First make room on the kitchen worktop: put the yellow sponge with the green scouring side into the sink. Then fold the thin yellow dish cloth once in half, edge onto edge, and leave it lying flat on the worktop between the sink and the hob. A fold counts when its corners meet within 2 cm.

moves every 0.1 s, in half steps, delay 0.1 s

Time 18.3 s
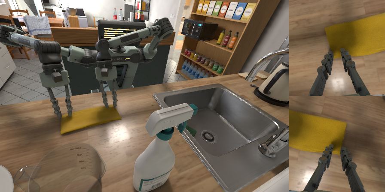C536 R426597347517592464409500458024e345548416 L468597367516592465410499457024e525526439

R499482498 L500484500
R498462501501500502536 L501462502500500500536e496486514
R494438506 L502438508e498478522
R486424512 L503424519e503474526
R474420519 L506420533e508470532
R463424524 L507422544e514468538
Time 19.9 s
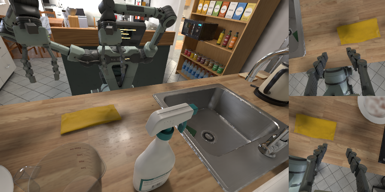C536 R413563357516592465409500458060e342544425 L471563383516592465409499458060e530513455

hold
hold
hold
hold
hold
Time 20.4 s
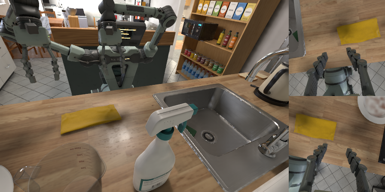C536 R413563357516592465409500458060e342544425 L471563383516592465409499458060e530513455

hold
hold
hold
hold
hold
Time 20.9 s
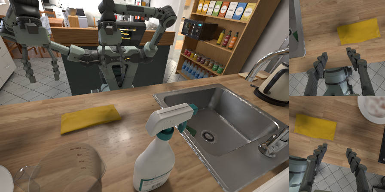C536 R413563357516592465409500458060e342544425 L471563383516592465409499458060e530513455

done
